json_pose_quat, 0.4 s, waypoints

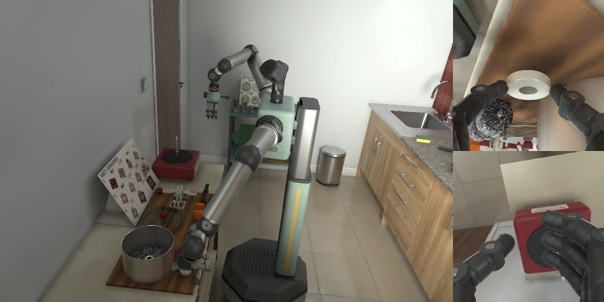R 407 -156 365, 0 0 -100, 0 100 0, 27, tips 0 -23 145, 23 21 147, 0 21 147, -23 21 147. L 322 734 51, 24 -42 -87, 87 49 0, 41, tips 0 31 145, 23 -91 139, 0 -28 146, -23 -91 139. Base. Camera 54 1675 1016, 13 -90 -43, -99 -16 5
{"right": {"position": [0.407, -0.156, 0.365], "rotation": [0.001, 0.000, -1.000, 0.001], "gripper": 0.027, "thumb": [0.000, -0.023, 0.145], "index": [0.023, 0.021, 0.147], "middle": [0.000, 0.021, 0.147], "ring": [-0.023, 0.021, 0.147]}, "left": {"position": [0.322, 0.734, 0.051], "rotation": [0.217, 0.487, 0.837, -0.126], "gripper": 0.041, "thumb": [0.000, 0.031, 0.145], "index": [0.023, -0.091, 0.139], "middle": [0.000, -0.028, 0.146], "ring": [-0.023, -0.091, 0.139]}, "base": [0.000, 0.000, 0.000]}

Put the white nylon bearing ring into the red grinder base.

{"right": {"position": [0.407, -0.156, 0.364], "rotation": [0.000, 0.000, -1.000, 0.001], "gripper": 0.028, "thumb": [0.000, -0.023, 0.144], "index": [0.023, 0.021, 0.146], "middle": [0.000, 0.021, 0.146], "ring": [-0.023, 0.021, 0.146]}, "left": {"position": [0.322, 0.734, 0.050], "rotation": [0.218, 0.487, 0.837, -0.126], "gripper": 0.027, "thumb": [0.000, 0.026, 0.144], "middle": [0.000, -0.021, 0.145]}}
